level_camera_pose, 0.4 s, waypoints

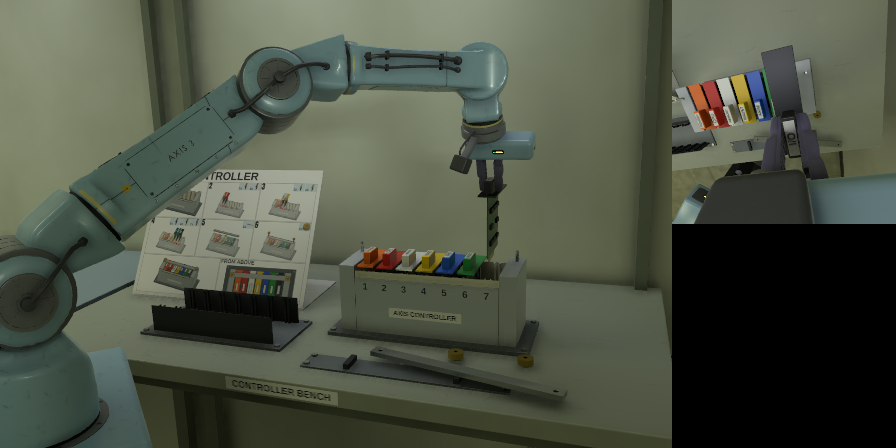R 242 202 1124, 13 93 33, 93 0 -38, 13. Camera 482, -1 23 97, 100 5 0
R561550531513593533593500462013

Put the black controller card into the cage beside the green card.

R561568531514593533592500462001
